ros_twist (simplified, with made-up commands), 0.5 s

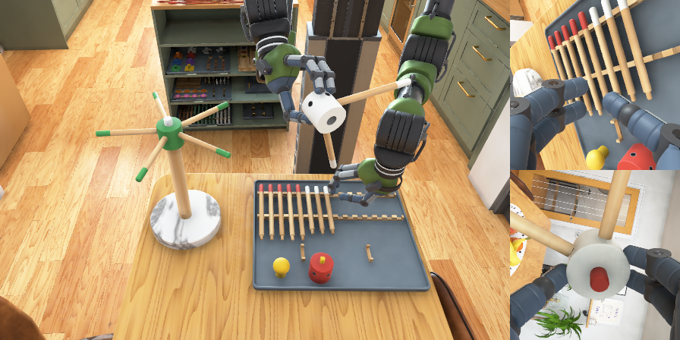R 691 -188 1395, 88 47 -5, -9 27 96, 42, tips 0 -28 144, 12 31 147, -12 31 146. L 597 -87 1087, -32 -54 -78, 36 69 -63, 13, tips 0 15 145, 12 -14 146, -12 -14 147. Base. Camera 1234 -270 1762, -72 -2 -69, -3 100 0

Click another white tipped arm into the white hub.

right_twist: {linear: {x: 0.001, y: -0.001, z: 0.001}, angular: {x: 0.69, y: 0.36, z: -0.05}}
right_gripper: {position: 0.027}
right_thumb: {thumb_x: 0.000, thumb_y: 0.000, thumb_z: 0.000}
right_index: {index_x: 0.000, index_y: 0.000, index_z: 0.000}
right_middle: {middle_x: 0.000, middle_y: 0.000, middle_z: 0.000}
left_twist: {linear: {x: -0.083, y: -0.001, z: -0.108}, angular: {x: 0.63, y: -0.28, z: 0.76}}
left_gripper: {position: 0.013}
left_thumb: {thumb_x: 0.000, thumb_y: 0.000, thumb_z: 0.000}
left_index: {index_x: 0.000, index_y: 0.000, index_z: 0.000}
left_middle: {middle_x: 0.000, middle_y: 0.000, middle_z: 0.000}
cmd_vel: {linear: {x: 0.000, y: 0.000}, angular: {z: 0.000}}
